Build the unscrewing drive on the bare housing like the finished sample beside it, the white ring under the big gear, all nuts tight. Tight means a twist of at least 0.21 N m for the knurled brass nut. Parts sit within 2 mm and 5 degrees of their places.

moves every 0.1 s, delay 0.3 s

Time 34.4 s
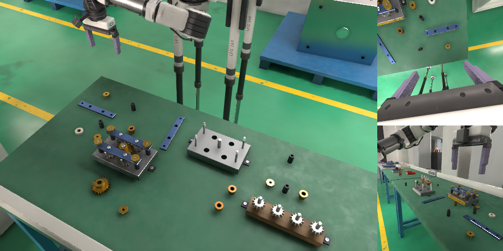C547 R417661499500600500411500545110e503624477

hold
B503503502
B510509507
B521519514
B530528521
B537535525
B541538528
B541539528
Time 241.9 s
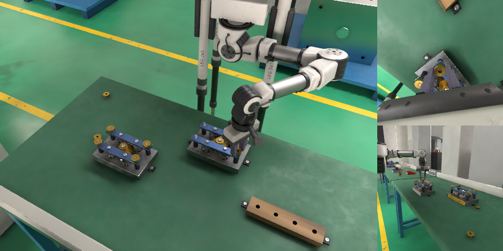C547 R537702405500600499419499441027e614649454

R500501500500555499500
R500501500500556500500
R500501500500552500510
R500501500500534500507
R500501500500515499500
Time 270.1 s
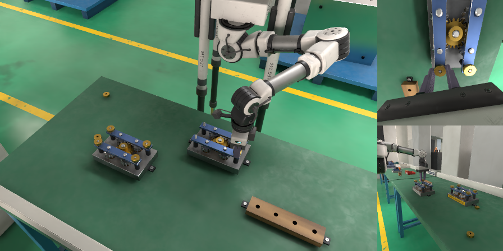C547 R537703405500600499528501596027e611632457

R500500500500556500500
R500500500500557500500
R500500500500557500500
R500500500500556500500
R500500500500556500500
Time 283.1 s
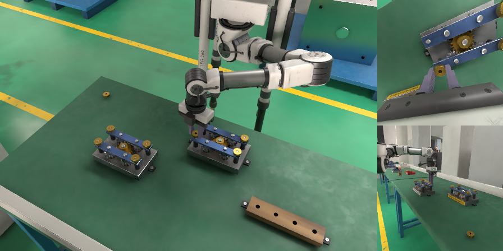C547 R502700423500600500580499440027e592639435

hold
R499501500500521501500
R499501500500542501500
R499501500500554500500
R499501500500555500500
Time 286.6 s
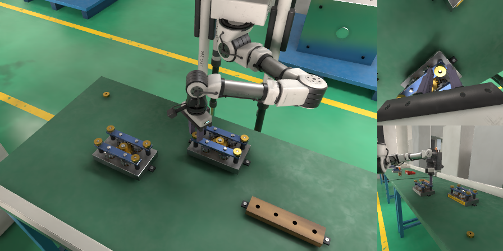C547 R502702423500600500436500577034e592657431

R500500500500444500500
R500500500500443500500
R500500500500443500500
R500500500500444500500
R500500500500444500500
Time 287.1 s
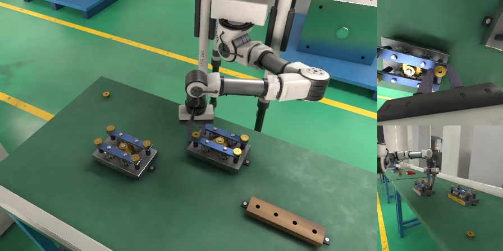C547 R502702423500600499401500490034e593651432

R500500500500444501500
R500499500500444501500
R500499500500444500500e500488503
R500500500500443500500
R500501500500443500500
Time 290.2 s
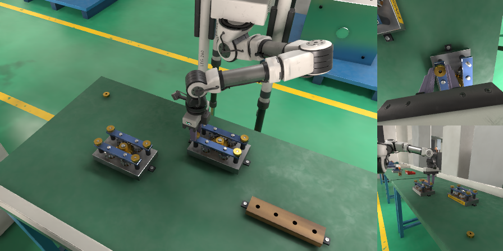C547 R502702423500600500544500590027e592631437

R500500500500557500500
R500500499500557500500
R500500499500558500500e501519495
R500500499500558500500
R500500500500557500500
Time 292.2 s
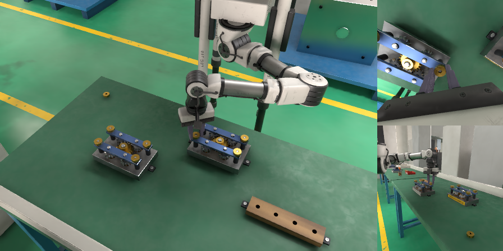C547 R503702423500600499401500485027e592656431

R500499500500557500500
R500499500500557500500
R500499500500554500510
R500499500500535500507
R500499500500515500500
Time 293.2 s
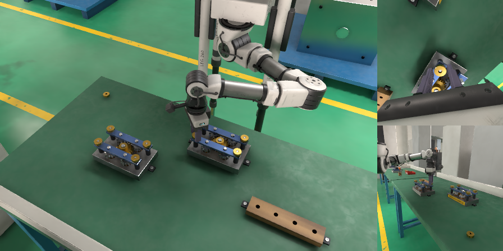C547 R502702423500600500470500595034e592659431

R500501500500483500500
R500501500500467500500
R500500500500453500500
R500500500500445500500
R500500500500444500500
R500500500500444500500
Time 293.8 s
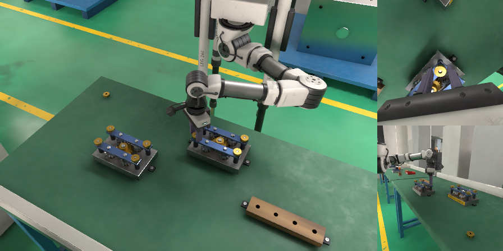C547 R502702423500600500448500585034e592658431

R500500500500444500500
R500500500500443500500
R500500500500443500500
R500500500500444500500
R500500500500444500500
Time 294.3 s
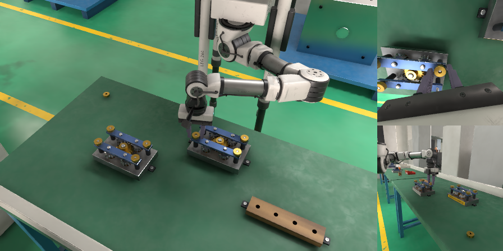C547 R502702423500600499400500506034e593652432

R501500500500443500500
R500500500500443501500
R500499500500444500500
R500500500500444500500
R500500500500444500500
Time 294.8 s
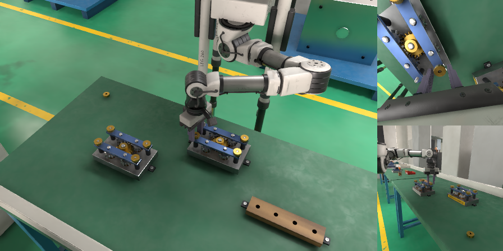C547 R502702423500600500441500420034e593645433

R500500500499443500500
R500499500500444500500
R500500500500444500500e499488504
R500500500500444500500e501502500
R500500500500443500500
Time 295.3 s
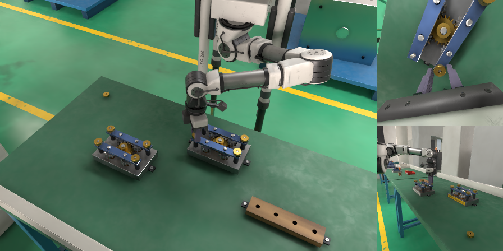C547 R502702423500600500534500406034e592636436

R500500500500443500500e500496501
R500500500499443500500e501502499
R500500501499444500500
R500500500500444500500e500501500
R500500500500444500500e500503499
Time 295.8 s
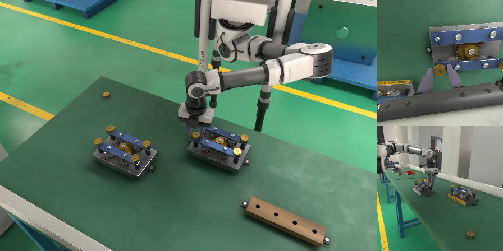C547 R503702423500600500597500477034e592633437

R499500500500444500500
R500500500500444500500
R500500500500447500500
R500500500500465500500e498490504
hold
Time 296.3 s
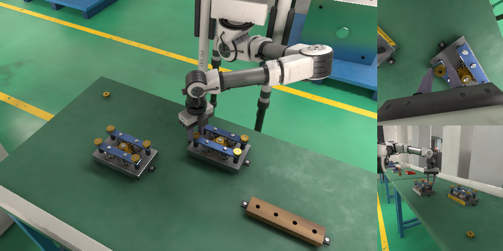C547 R502702423500600500580500561034e592633436

R500500500
R500499500500500500485
hold
R500500500
hold
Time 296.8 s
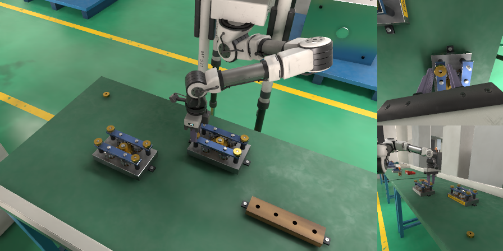C547 R502702423500600500531500595034e591628438

hold
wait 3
R500501500500522500500
R500501500500545500500
R500501500500557500500
R500501500500558500500
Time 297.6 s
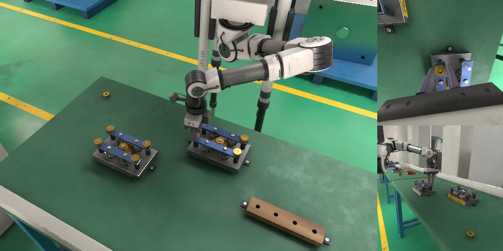C547 R502702423500600500531500595027e591628438

R500500499500559500500e504521494
R500500499500559500500
R500500499500558500500
R500500499500558500500
R500500499500558500500
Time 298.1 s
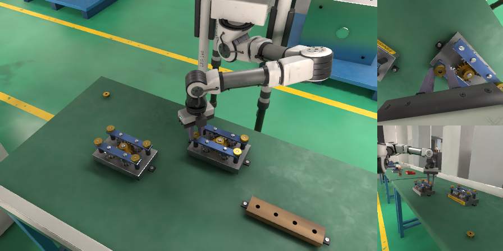C547 R502702424500600500594500535027e592636436

R500500499500558500500
R500500499500558500500e498519495
R499500500500558500500
R499500500500558500500
R499500500500558500500
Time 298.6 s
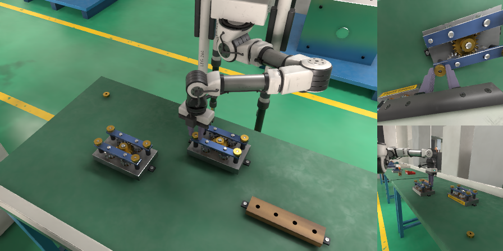C547 R503702423500600500579500439027e593645434

R499500500500558500500
R499500500500558500500
R499500500500558500500
R499500500500558500500
R499500500500558500500
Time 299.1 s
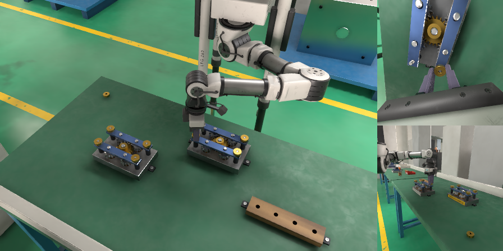C547 R503702423500600500491500400027e593652432

R499500500500558500500e500498500
R499500500500558500500e501494501
R499500500500558500500
R500500500500558500500
R500500500500558500500e499506499
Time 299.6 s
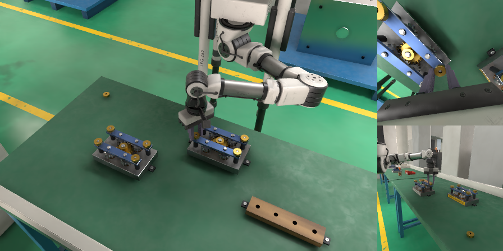C547 R503702423500600500411500455027e592656431

R500500500500558500500e500493501
R500500500500558500500
R500500500500558500500
R500500500500554499510
R500500500500535500507
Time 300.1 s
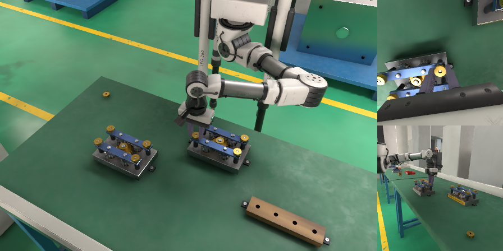C547 R502702423500600500414500552027e593656431

R500499500500514500500
hold
R500500500
R500501500500492500500
R500501500500482500500
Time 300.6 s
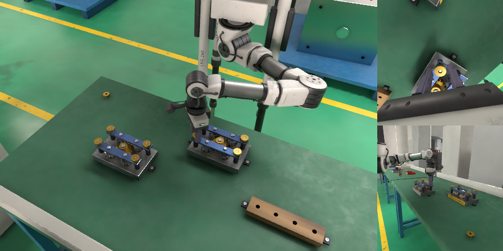C547 R502702423500600500469500595037e592658431

R500501500500466500500
R500501500500453500500
R500500500500446500500
R500500500500444500500
R500500500500444500500
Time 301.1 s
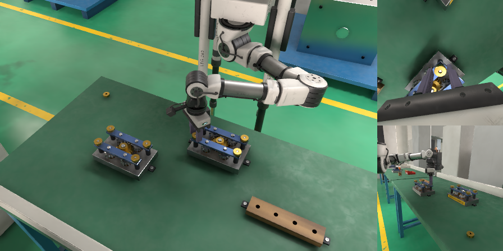C547 R502703423500600500447500585034e592657431

R500500500500443500500
R500500500500443500500
R500500500500444500500
R500500500500444500500
R501500500500443500500
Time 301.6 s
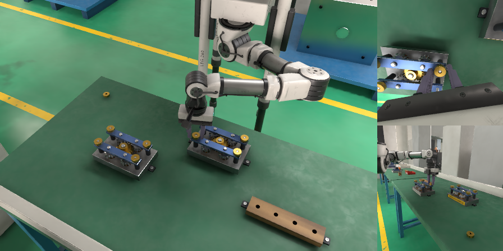C547 R502703423500600500400500505034e593651432

R500500500500443500500
R500499500500444500500
R500499500500444500500
R500500500499444500500
R500500500499444500500
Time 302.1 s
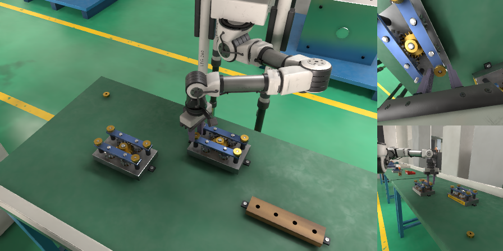C547 R503703423500600500441500419034e593643434

R500500500500444501500
R500500500500443501500
R500500500500443500500e501498501
R500500501500444500500e500503499
R500500500500444500500e500501500
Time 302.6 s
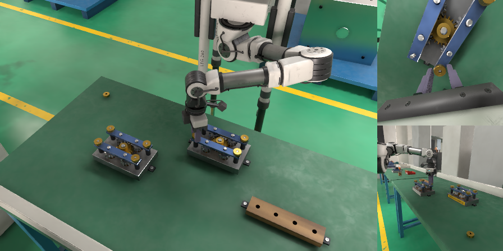C547 R502703423500600500534500406034e592635436

R500500500500443500500e500503499
R500500500500443500500
R500500500500444500500e499496501
R500500500500444499500e500502499
R500500500500444500500
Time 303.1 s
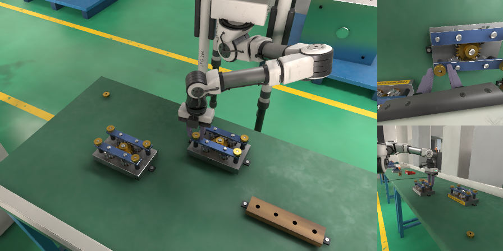C547 R503703423500600500595500467034e592634436

R500500500500443500500e499496501
R500500500500443500500e500502499
R500500500500447500500
R500500500500466500500e499498501
R500500500500486500500
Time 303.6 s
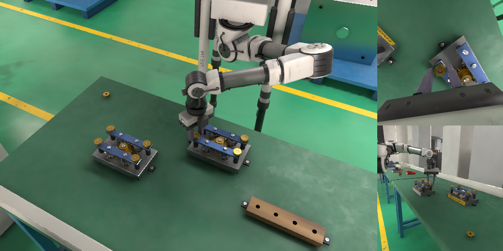C547 R502703423500600500579500561034e592632437

hold
R500500500500500500485
hold
hold
hold
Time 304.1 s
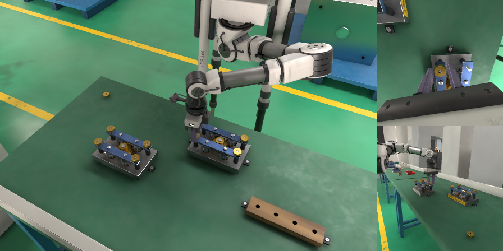C547 R502703423500600500530500595034e592633437

hold
hold
hold
R500500500500500500490
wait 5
R500500500500523500500
R500500500500545500500
R500500500500557500500
R500500500500558500500
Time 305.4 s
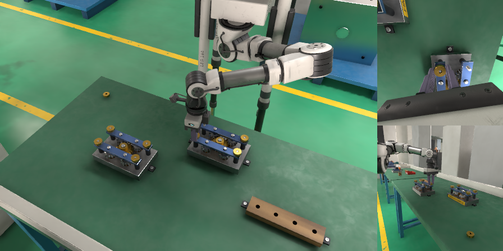C547 R502703423500600500532500595026e592633437

R500500500500558500500e500520494
R500500500500558500500
R500500500500558500500
R500500500500558500500
R500500500500558500500
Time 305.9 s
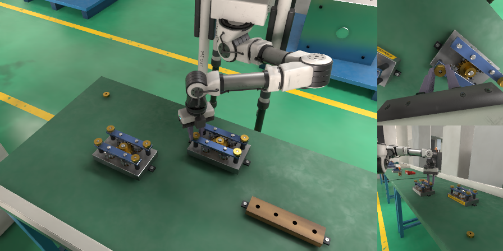C547 R502703423500600500597500526026e593640435

R500499500500558500500
R500499500500558500500
R500499500500558500500e500516497
R500499500500558500500
R499499500500558500500
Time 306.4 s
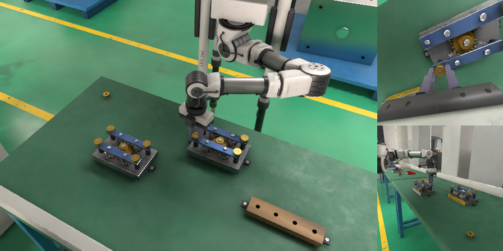C547 R503703423500600500573500432026e593648433

R499499500500558500500
R499499500500559500500
R500499500500559500500
R500499500500558500500e500501500
R500499500500558500500e500493501
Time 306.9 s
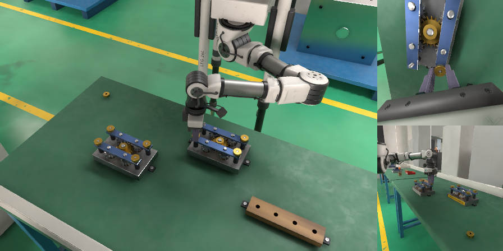C547 R503703423500600500481500402026e593655432

R499499500500558500500
R499499500500558500500
R499499500500558500500
R500499500500558500500e500493501
R500499500500558500500
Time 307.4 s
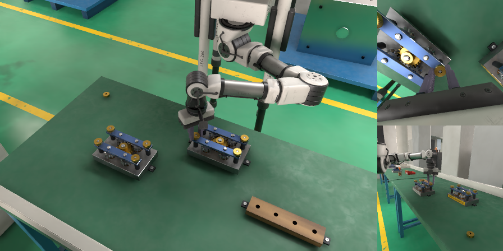C547 R503703423500600500410500456026e593656431

R500499500500558500500
R500499500500558500500
R500499500500558500500
R500499500500555500510
R500499500500536500508
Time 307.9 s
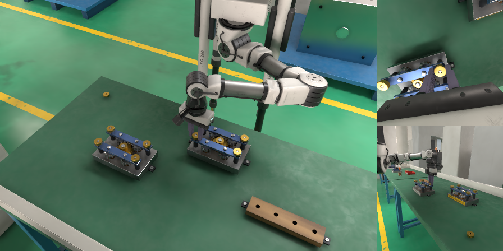C547 R503703423500600500415500552026e593657431

R500499500500515500500
hold
R500500500500499500500
R500501500500492500500
R500501500500482500500
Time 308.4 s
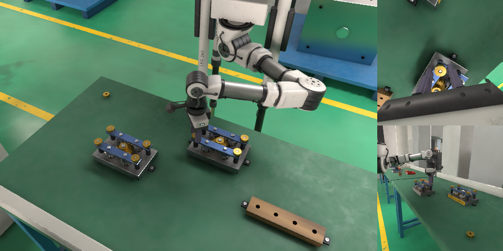C547 R503703423500600500472500596036e592660431

R500501500500466500500
R500500500500453500500
R500500500500446500500
R500500501500444500500
R500500500500444500500
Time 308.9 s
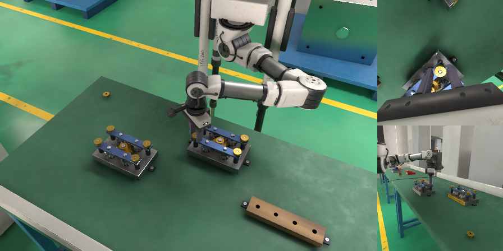C547 R502703423500600500449500586034e592659431

R500500500500444500500
R500500500500444500500
R500500500500443500500
R500499500500443500500
R500499500500444500500
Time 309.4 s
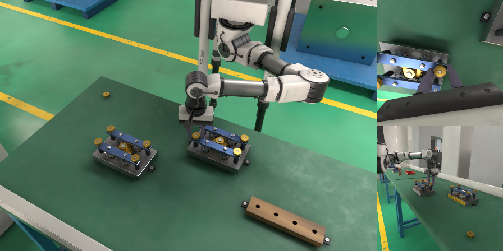C547 R502703423500600499400500497034e593653432

R500500500500444501500
R501500500500444500500
R500500500500444500500
R500500500500444500500
R500500500500443500500
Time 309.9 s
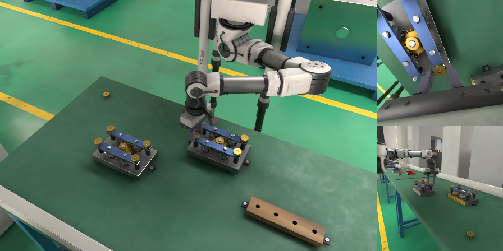C547 R502703423500600500447500415034e593646433

R500500500500443500500
R500500500499444500500
R500500500499444500500
R500500500500444500500e499486504
R500500500500444500500e501501500
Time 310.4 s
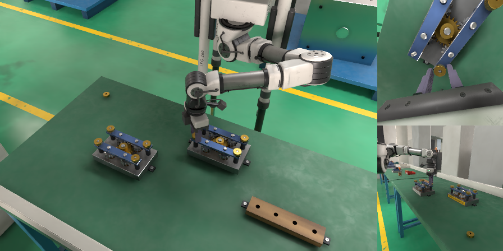C547 R502703423500600500542500409034e592638435

R500500500500444501500e501504500
R500500500500444500500
R500499500500444500500e500501500
R500500500500444500500e500504499
R500500500500443500500e500501500
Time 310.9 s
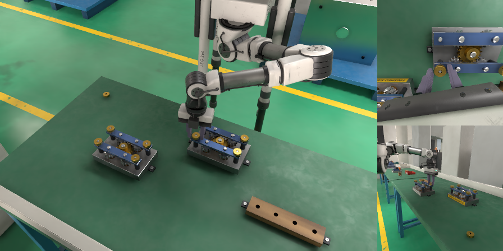C547 R502703423500600500597500474034e592634436

R500500500500443500500e500502499
R500500500500444500500e500500500
R500500500500448500500
R500500499500466499500
R500500500500485500500
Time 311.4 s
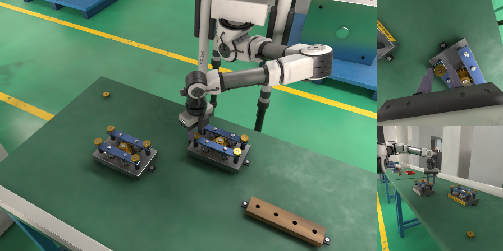C547 R502703424500600500568500573034e592634436

R500500500500497500500
R500500500500500500466
hold
hold
hold
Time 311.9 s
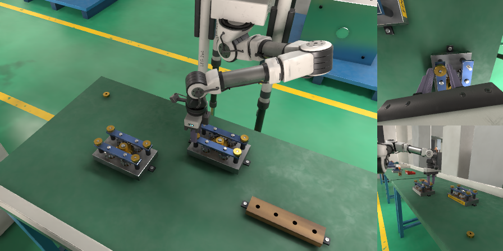C547 R503703423500600500533500594034e592631437

hold
hold
hold
hold
hold
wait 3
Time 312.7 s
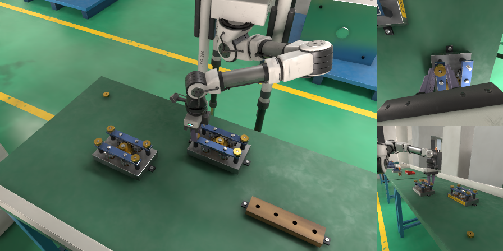C547 R502703423500600500533500594026e591631437

R500500500500522500500
R500500500500543500500e503517495
R500500500500555500500
R500500500500555500500
R500500500500556500500
R500500500500556500500
R500500500500556500500
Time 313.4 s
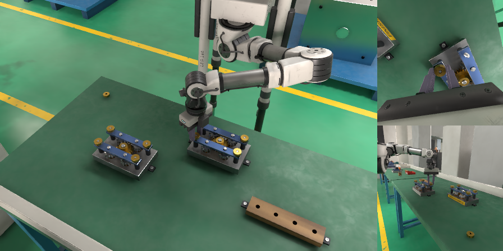C547 R502703423500600500579500561026e592636436

R500500500500555500500
R500500500500555500500e501518496
R500500500500556500500
R500500500500556500500
R500500500501555500500
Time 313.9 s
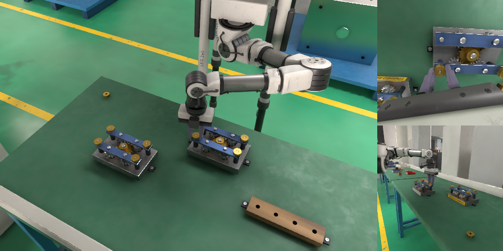C547 R503703423500600499598500479026e593643434

R500500500501555500500
R500500500500556500500
R499500500500556500500
R499500500500556500500
R499500500500555500500e497514497
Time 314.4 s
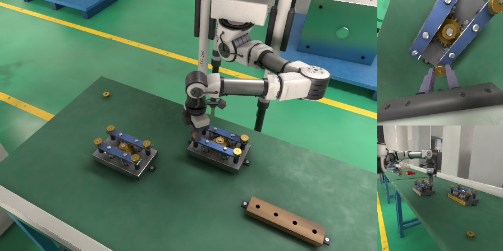C547 R503703423500600499529499404026e593651432

R500499500501555500500
R500499500501556500500
R500499500500556500500e500494501
R499499500500556500500e500489501
R499499500500555500500
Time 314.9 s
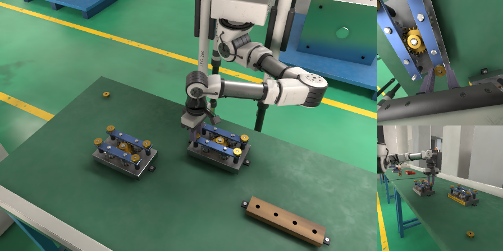C547 R503703423500600500437500422026e592657431

R500499500500555500500
R500499500500556500500
R500499500500557500500e498495500
R500499500500554500500e500491501
R500500500500536500500
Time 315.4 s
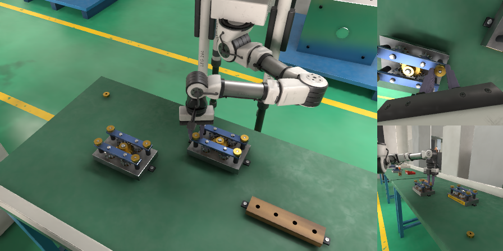C547 R503703423500600500400500497026e593657431

hold
R500500500
hold
hold
R500500500500502500511
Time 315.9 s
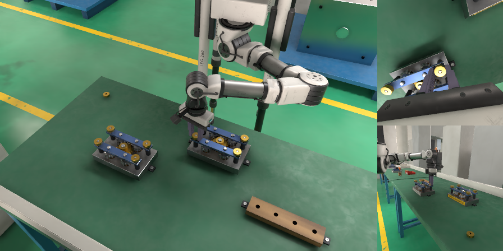C547 R502703423500600500421500561027e593656431

hold
hold
hold
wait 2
R500494500500498500500
R500484501500494500500
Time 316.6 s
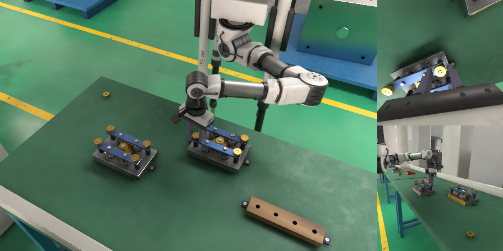C547 R502703423500600500422500562037e593656431

R496477504500491500507
R489478509500489500500
R481485514500488499500
R476495519500487500500
R469503524500486500500
R463508530500483500500
